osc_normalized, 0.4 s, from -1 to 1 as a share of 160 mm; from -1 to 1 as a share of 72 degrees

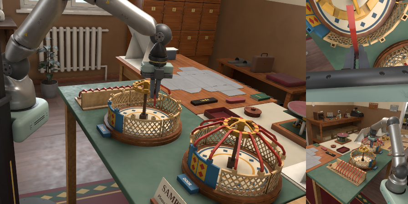R 72 -554 179, 0 0 -100, 39 -92 0, 6. Base. Camera -963 -712 596, 91 14 -39, 19 -98 10

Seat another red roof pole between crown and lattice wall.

[-0.040, -0.014, -0.193, 0.006, -0.003, 0.021, 1.00, 0.000, 0.000, 0.000]
